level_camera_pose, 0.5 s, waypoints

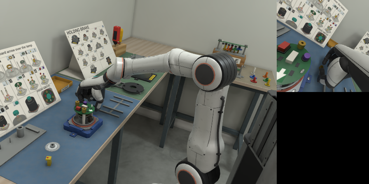R -151 624 993, -6 100 4, -85 -7 52, 6, tips 25 47 155, 25 87 156, 9 62 103, -14 57 91, -31 57 82. Base. Camera 1489, 6 45 89, 99 -14 0
R462656498494600504415493552006t500500500i500500500m500500500r500500500l500500500 B500500500

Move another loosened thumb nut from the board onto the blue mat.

R462649495494600504415493552011t499497500i499503500m499500502r500500501l501499502
